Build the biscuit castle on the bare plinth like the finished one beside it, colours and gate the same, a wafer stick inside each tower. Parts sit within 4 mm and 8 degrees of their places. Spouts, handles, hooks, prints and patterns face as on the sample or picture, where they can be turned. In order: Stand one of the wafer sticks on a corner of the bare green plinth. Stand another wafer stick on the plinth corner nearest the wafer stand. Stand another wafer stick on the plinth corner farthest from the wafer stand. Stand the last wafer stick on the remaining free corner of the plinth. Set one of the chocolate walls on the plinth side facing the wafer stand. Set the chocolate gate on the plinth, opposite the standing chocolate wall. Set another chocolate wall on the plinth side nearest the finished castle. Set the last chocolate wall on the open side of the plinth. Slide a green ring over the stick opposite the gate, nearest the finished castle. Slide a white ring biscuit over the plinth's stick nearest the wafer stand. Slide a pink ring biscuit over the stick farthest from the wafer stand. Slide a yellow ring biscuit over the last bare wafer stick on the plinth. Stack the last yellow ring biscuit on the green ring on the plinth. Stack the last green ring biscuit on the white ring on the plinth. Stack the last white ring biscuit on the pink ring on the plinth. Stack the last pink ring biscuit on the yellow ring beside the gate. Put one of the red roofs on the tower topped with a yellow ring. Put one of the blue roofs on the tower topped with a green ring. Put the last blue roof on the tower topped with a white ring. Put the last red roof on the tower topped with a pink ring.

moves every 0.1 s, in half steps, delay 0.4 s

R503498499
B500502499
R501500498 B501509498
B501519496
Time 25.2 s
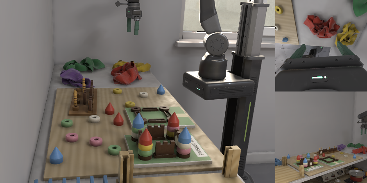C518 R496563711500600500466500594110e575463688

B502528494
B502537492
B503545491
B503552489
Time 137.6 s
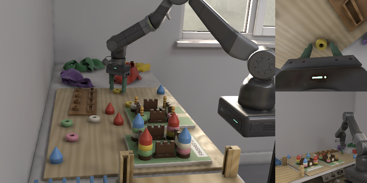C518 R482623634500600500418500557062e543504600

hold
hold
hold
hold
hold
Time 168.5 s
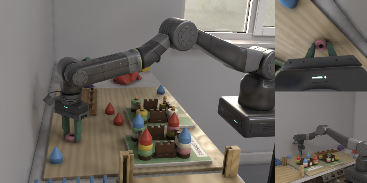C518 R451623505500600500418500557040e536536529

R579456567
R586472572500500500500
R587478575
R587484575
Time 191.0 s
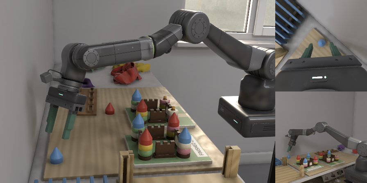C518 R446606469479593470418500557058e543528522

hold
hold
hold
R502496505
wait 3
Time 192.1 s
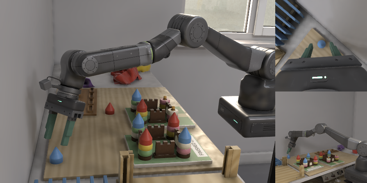C518 R446609469479593469418500557058e542532521

R501544503
R501526503
R503510503
hold
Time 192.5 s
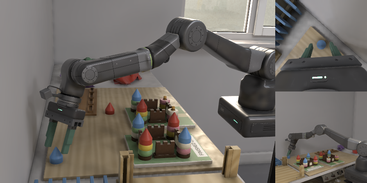C518 R446617469479593469418500557058e541535521

R502498501
R502498501500500500478
hold
hold
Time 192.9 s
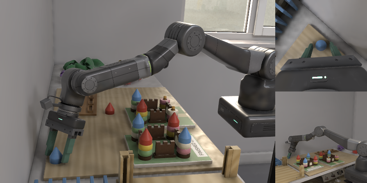C518 R446623469479593469418500557058e540538520

hold
hold
hold
hold
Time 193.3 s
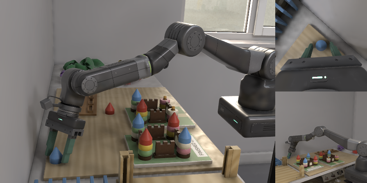C518 R446623469479593469418500557048e540538520

hold
R503478503
R506456507
R517432516
R533422528
R553422544
R569436556
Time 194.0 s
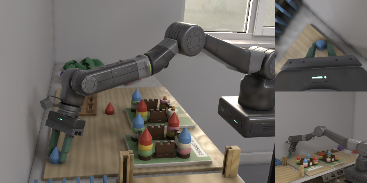C518 R446622469479593469418500557037e540538520

R578454564
R581470568
R584480571
R587484570
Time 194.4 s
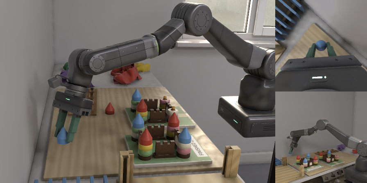C518 R452607474479593469418500557037e546519525

R587484570
R586484572
R584484571
R585486570
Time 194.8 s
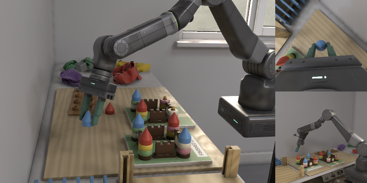C518 R469600488479593469418500557037e557498533

R587486570
R587484570
R584484571
R585486570
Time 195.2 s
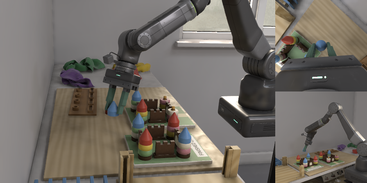C518 R487597503478593469418500557037e569483542

R585486570
R585486570
R585490570
R583498569
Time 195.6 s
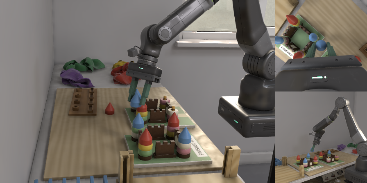C518 R505594518478593469418500557037e581473552

R575508563
R564520551
R547534537
R532544526
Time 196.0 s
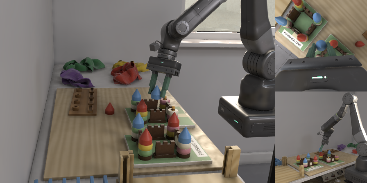C518 R523591532479593469418500557037e594465561

R517542516
R507532508
R503518503
hold
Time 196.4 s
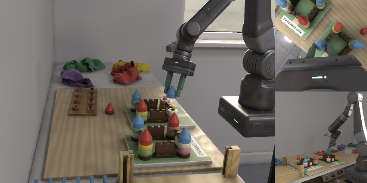C518 R535594543479593469418500557037e600463566

hold
hold
hold
R501498498
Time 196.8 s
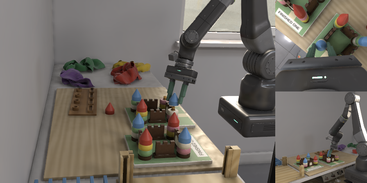C518 R538603545479593469418500557037e594465564

R500500496
hold
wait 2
R499508502
R499520502
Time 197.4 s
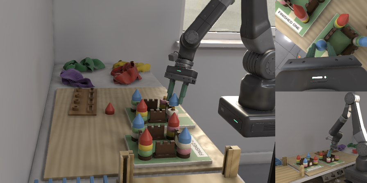C518 R538603545479593469418500557037e594465564

R500524500
R502522501500500500510
R502512501
hold
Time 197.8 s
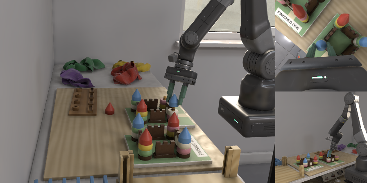C518 R538604545479593469418500557037e593465564

hold
hold
hold
R502482501
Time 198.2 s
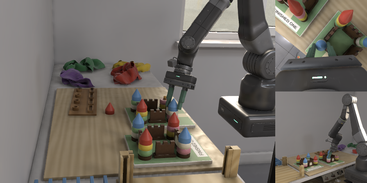C518 R538608545479593469418500557045e588467562

R500462500500500500511
R497434501502500501500
R490416507505500498500
R471414515507500494500
R446428522510500492500
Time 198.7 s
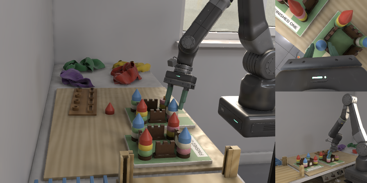C518 R538607545479593469418500557047e590467563

R423460529513500491500
R410492534515500491500
R405518536513500491500
R406530536513500491500
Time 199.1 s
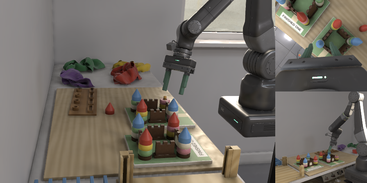C518 R535591546481594472418500557058e603462567

R409536535512500492500
R410538534514502493500
R412538534514502493500
R414540535512500492500
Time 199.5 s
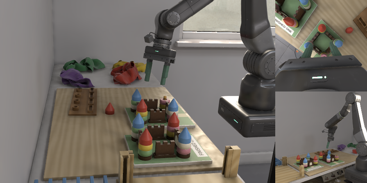C518 R517587553488597481418500557058e592466566

R419540533512500492500
R425540529511500494500
R439540523509500495500
R455538517505500498500
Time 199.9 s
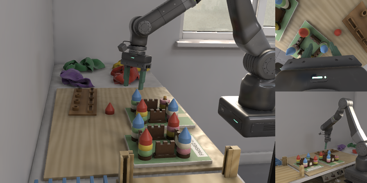C518 R497595560494599491418500557058e571476564

R473532510
R489524504
R499512502
hold
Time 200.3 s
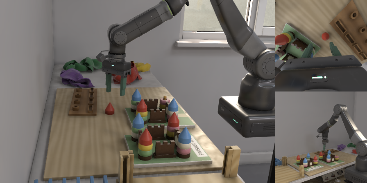C518 R481604567500600499418501557058e555488564

hold
hold
R500516500
R502536501
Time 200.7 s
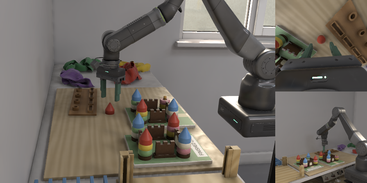C518 R477610568500600500418500557058e550493564

R502552501
R503556499
R503546499
R502530501
